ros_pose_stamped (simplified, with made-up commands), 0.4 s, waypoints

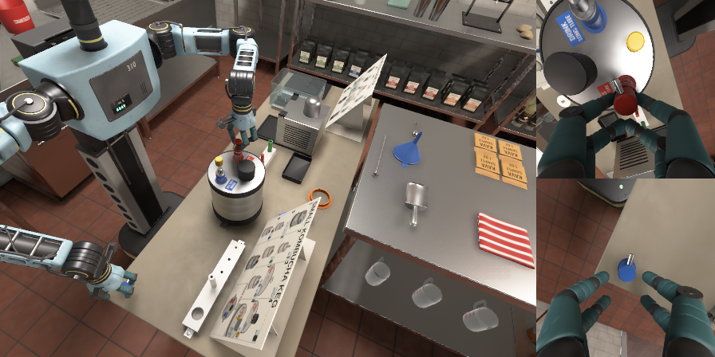R 334 -430 839, 0 0 -100, 88 48 0, 42, tips 19 -29 131, 19 29 131, -19 29 131, -19 -29 131. L 459 98 1048, 0 0 -100, -91 42 0, 20, tips 19 18 130, 19 -18 131, -19 -6 126, -19 5 126. Base. Camera 780 -489 1682, -22 59 -78, 90 42 7
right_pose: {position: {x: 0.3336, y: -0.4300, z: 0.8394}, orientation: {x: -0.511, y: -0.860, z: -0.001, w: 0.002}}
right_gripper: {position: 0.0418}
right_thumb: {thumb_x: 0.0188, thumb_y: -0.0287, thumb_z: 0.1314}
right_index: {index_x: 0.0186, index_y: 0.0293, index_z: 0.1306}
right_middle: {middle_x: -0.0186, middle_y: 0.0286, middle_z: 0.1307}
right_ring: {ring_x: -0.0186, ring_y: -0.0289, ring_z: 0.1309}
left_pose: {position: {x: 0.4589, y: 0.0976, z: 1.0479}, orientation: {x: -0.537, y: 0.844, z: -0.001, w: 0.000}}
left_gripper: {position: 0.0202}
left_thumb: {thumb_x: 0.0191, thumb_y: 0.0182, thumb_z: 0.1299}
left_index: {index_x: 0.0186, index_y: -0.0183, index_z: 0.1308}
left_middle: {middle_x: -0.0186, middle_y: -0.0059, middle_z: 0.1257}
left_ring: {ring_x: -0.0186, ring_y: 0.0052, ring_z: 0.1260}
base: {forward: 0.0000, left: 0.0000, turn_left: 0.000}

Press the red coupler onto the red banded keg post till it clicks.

right_pose: {position: {x: 0.3336, y: -0.4298, z: 0.8394}, orientation: {x: -0.511, y: -0.860, z: -0.001, w: 0.002}}
right_gripper: {position: 0.0419}
right_thumb: {thumb_x: 0.0187, thumb_y: -0.0286, thumb_z: 0.1315}
right_index: {index_x: 0.0186, index_y: 0.0292, index_z: 0.1306}
right_middle: {middle_x: -0.0186, middle_y: 0.0284, middle_z: 0.1308}
right_ring: {ring_x: -0.0186, ring_y: -0.0291, ring_z: 0.1309}
left_pose: {position: {x: 0.4583, y: 0.0974, z: 1.0346}, orientation: {x: -0.537, y: 0.844, z: 0.000, w: 0.000}}
left_gripper: {position: 0.0054}
left_thumb: {thumb_x: 0.0190, thumb_y: 0.0007, thumb_z: 0.1231}
left_index: {index_x: 0.0186, index_y: 0.0097, index_z: 0.1178}
left_middle: {middle_x: -0.0186, middle_y: 0.0052, middle_z: 0.1193}
left_ring: {ring_x: -0.0186, ring_y: -0.0061, ring_z: 0.1191}
base: {forward: -0.0001, left: 0.0000, turn_left: 0.000}
